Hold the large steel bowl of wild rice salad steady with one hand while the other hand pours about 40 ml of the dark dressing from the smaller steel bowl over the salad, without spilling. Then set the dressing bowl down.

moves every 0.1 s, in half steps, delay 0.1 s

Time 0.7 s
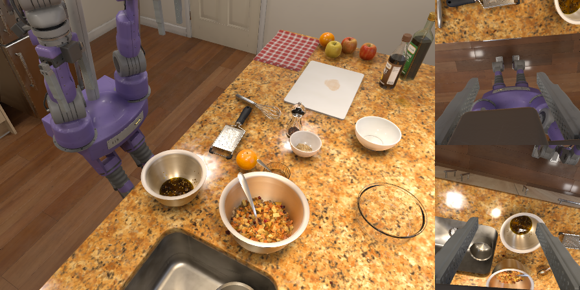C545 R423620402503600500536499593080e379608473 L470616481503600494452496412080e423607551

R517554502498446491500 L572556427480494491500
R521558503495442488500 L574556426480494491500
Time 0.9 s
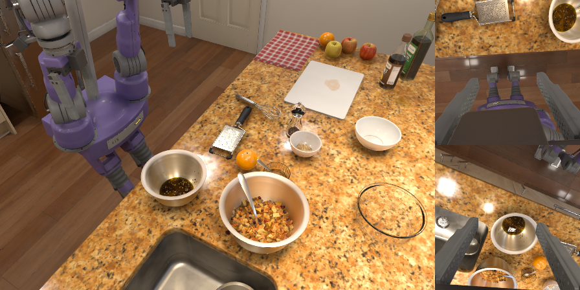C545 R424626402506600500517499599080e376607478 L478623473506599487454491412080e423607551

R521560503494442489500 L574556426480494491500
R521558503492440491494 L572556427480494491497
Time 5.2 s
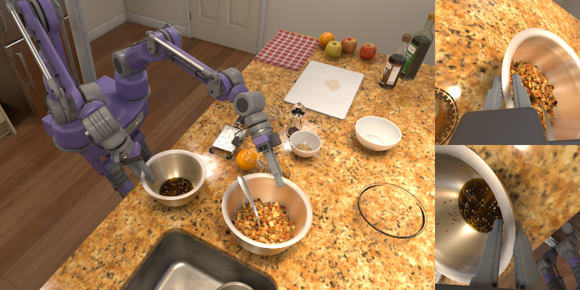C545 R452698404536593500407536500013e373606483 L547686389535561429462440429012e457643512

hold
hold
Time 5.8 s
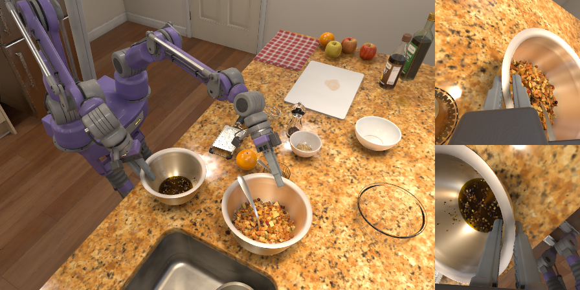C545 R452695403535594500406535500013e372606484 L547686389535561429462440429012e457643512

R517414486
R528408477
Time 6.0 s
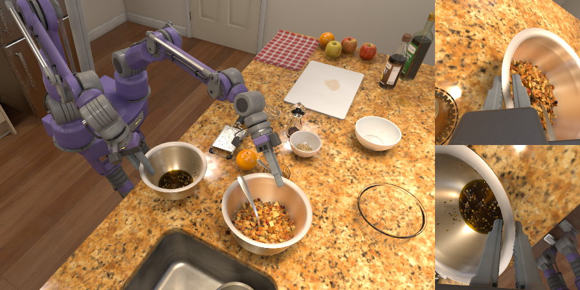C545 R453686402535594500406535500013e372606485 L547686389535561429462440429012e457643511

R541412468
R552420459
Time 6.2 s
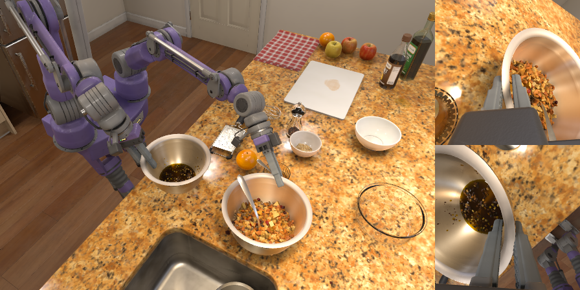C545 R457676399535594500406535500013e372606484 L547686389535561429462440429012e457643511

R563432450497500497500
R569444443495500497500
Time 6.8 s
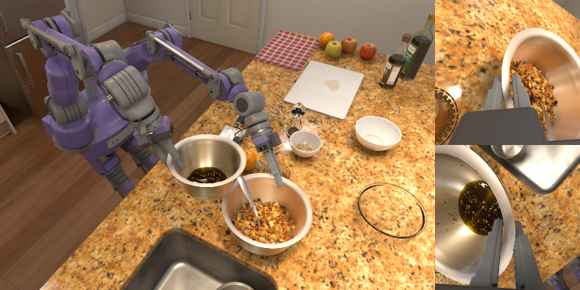C545 R480659380535593488406534495013e388612465 L547686389535561429462440429012e457643512

R564490436463498497500
R560492440462498498500
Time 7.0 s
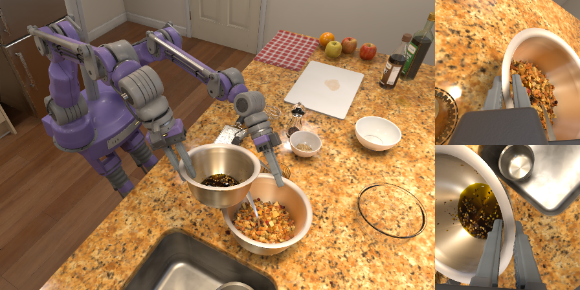C545 R487658372535590475406534491013e392614461 L547686389535561429462440429012e457643512

R555496444462500498500
R553498448462500498500
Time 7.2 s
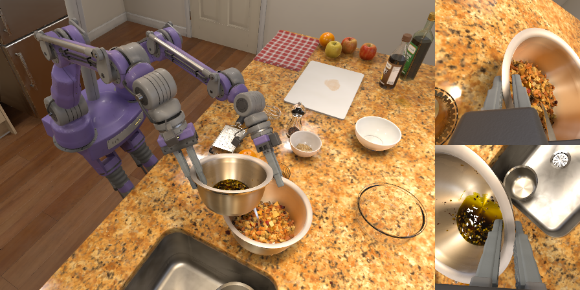C545 R494657366535586463406532486013e396616459 L547686389535561429462440429012e457643512

R552498449462498498500
R549500452462498498500
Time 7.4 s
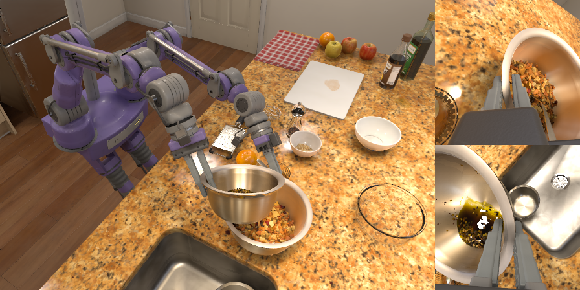C545 R500657360535579451406530481013e399618458 L547686389535562429462440429012e457643512

R547502453463500499500
R544502456465500498500
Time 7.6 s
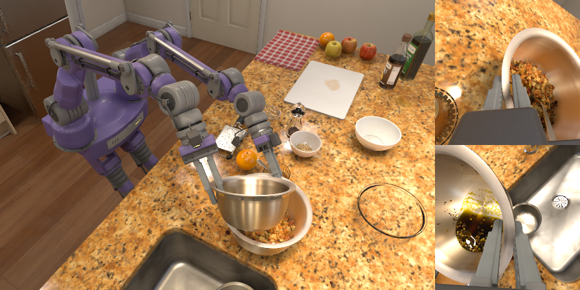C545 R505657354535572440406527477013e402620457 L547686389535562429462440429012e457643512

R537502464469498497500
R528502471473498499500
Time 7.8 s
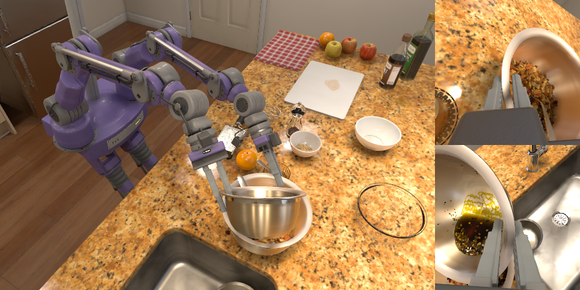C545 R510658350536563431407524474013e405622456 L547686389535562429462440429012e457643512

R520502481480500498500
R512502490489500499500
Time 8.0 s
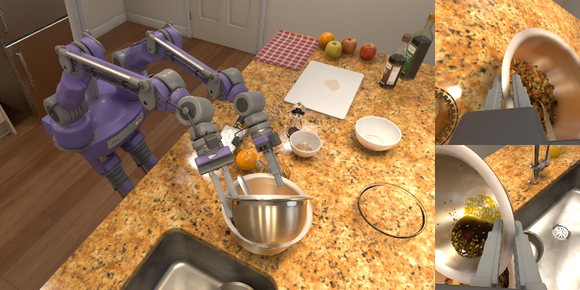C545 R513658347536557426407521471013e407624456 L547686389535562429462440429012e457643512

R505500496494498499500
hold
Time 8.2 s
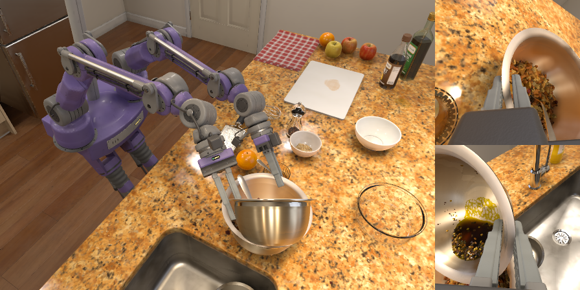C545 R514658346536554424407520470013e408625455 L547686389535562429462440429012e457643512

R497498500500500497500
hold
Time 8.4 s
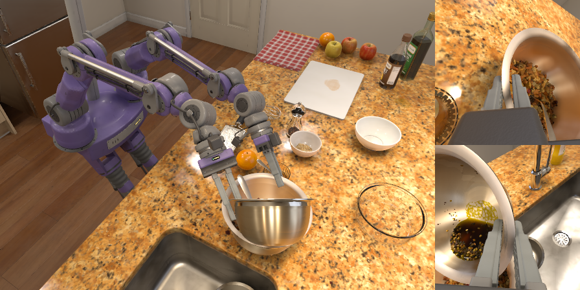C545 R514658346536554424407520470013e408625455 L547686389535562429462440429012e457643512

hold
R500498503496500498500
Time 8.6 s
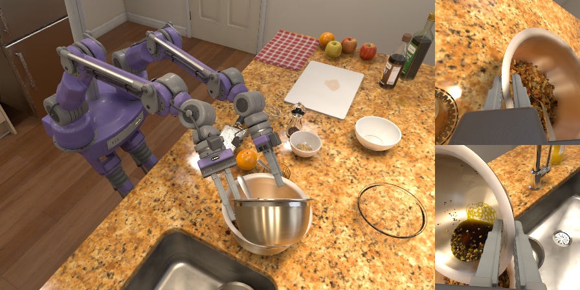C545 R514658346536554424407521470013e408625455 L547686389535562429462440429012e457643512

R500496503493500498500
R499494506487500497500
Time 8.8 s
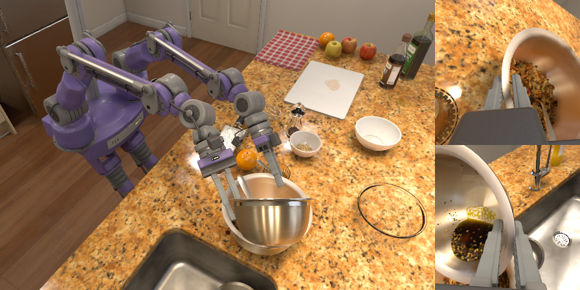C545 R514658346536553423407520470013e408624456 L547686389535562429462440429012e457643512

R499492508483500498500
R499492511483500498500
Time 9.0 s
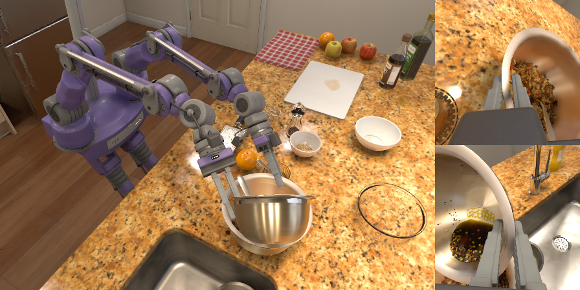C545 R514658346537548420407519469013e407623457 L547686389535562429462440429012e457643512

R500494510486500499500
R502496509489500499500
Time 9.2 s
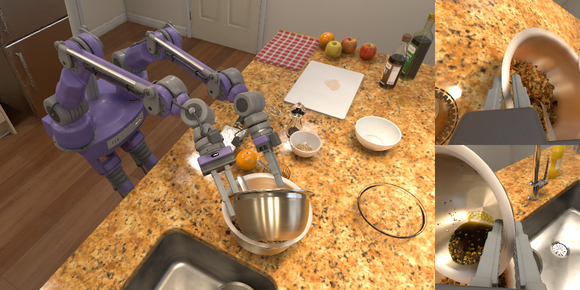C545 R514657347537543418407517468013e406622458 L547686389535562429462440429012e457643512

R501496507489500499500
R498496507490500498500
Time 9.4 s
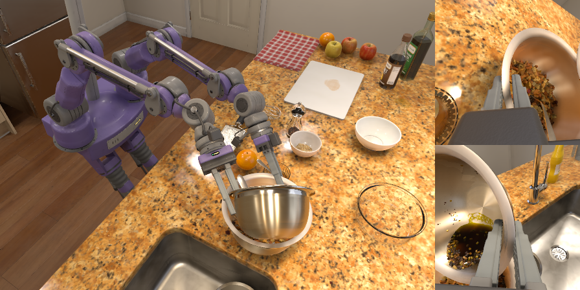C545 R514657348536540416407516467013e406621459 L547686389535562429462440429012e457643512

R498496507490500498500
R501496507492500499500
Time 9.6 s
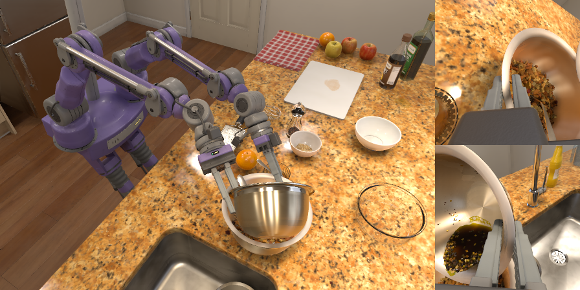C545 R514656349537537414407515467013e405621460 L547686389535561429462440429012e457643512

R501496507492500499500
R499496506490500498500
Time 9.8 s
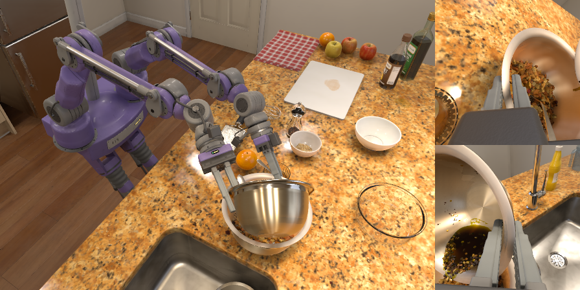C545 R514656350536534413407513466013e405620461 L547686389535561429462440429012e457643512

R499496506489500499500
R501494507490500500500
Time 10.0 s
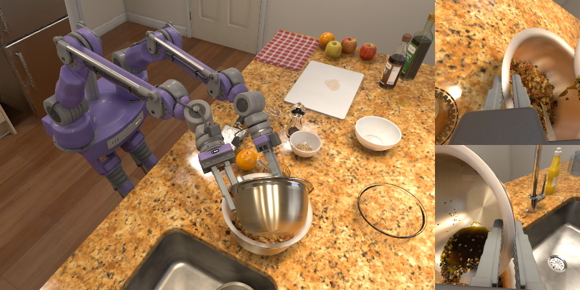C545 R514656350537530412407512466013e405620461 L547686389535561429462440429012e457643512

R501494507492500499500
R499496506493500498500
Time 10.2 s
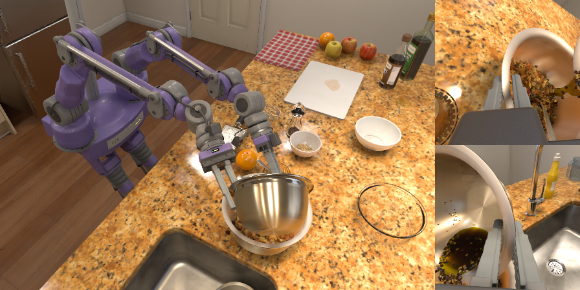C545 R514655351536528411407510465013e405620462 L547686389535561429462440429012e457643512

R498496504493500498500
R500496503
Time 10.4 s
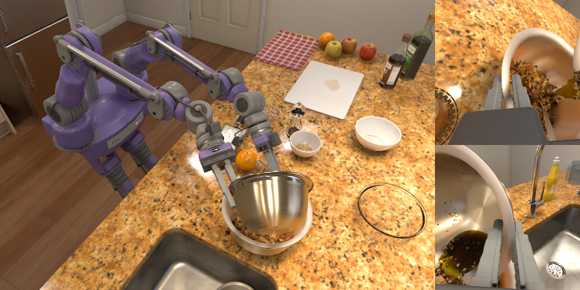C545 R514655352536525410407510465013e405620462 L547686389535561429462440429012e457643512

hold
hold
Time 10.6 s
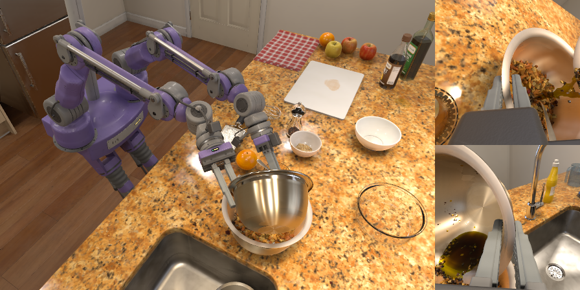C545 R514655352537524410407509465013e405620462 L547686389535562429462440429012e457643512

hold
hold
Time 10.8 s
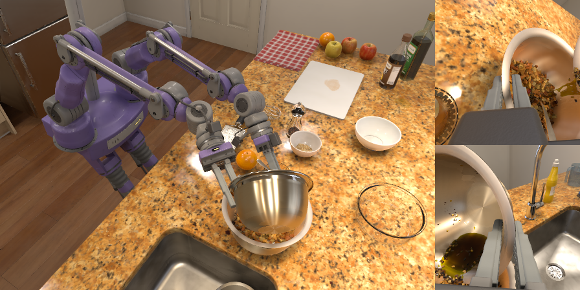C545 R514655352536524410407509465013e405620462 L547686389535562429462440429012e457643512

hold
hold
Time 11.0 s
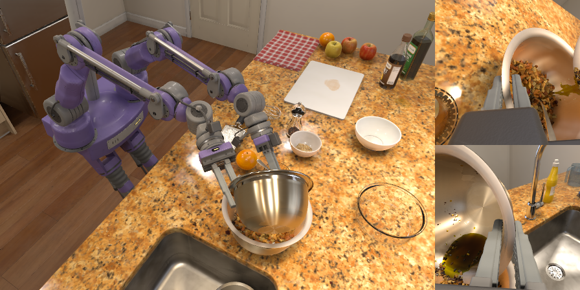C545 R514655352536524410407509465013e405620462 L547686389535562429462440429012e457643512

hold
hold
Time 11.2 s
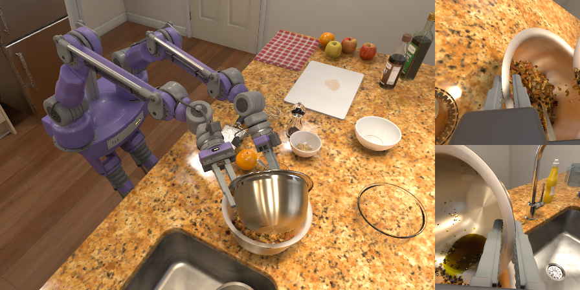C545 R514655352536524410407509465013e405620462 L547686389535562429462440429012e457643512

hold
hold
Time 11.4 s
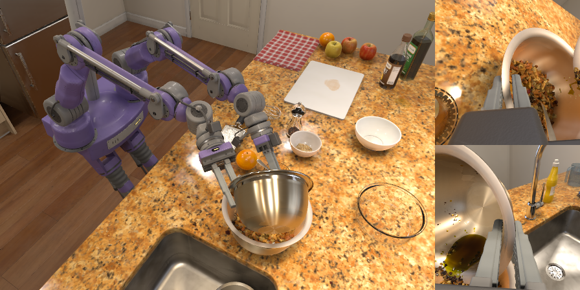C545 R514655352536524410407509465013e405620462 L547686389535562429462440429012e457643512

hold
hold
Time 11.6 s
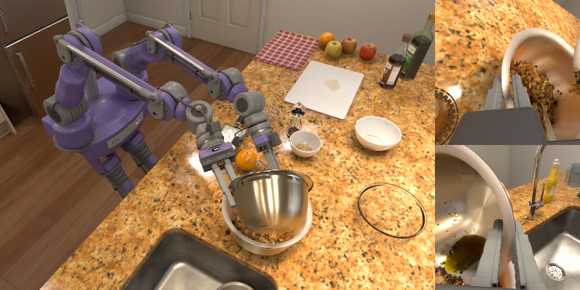C545 R514655352536524410407509465013e405620462 L547686389535562429462440429012e457643512

R499500498502500499500
R499502496507500499500
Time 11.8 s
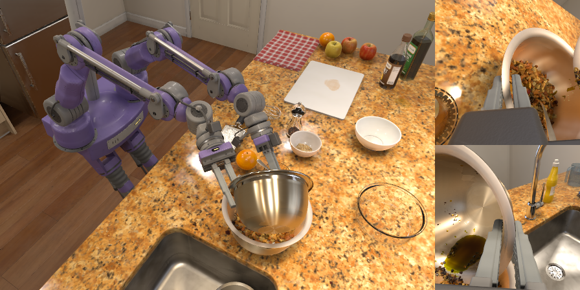C545 R514655352537524410407510465013e405620462 L547686389535562429462440429012e457643512

R500504490514500499500
R499506486520500499500
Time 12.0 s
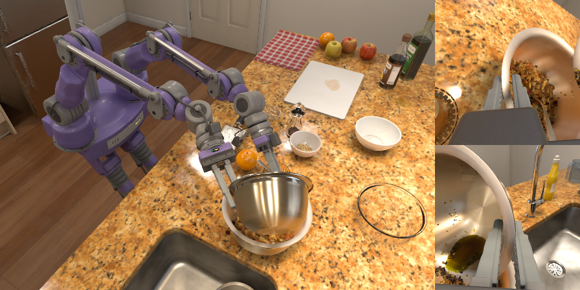C545 R514655351536528411407511465013e405620462 L547686389535562429462440429012e457643512

R499508483524500498500
R500508482530500499500
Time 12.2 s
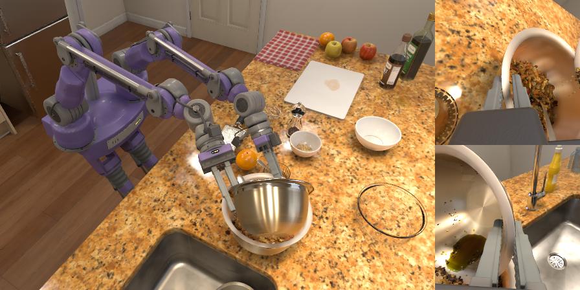C545 R514656349536536414407514466013e405620461 L547686389535562429462440429012e457643512

R497508484532500497500
R492506491532500497500
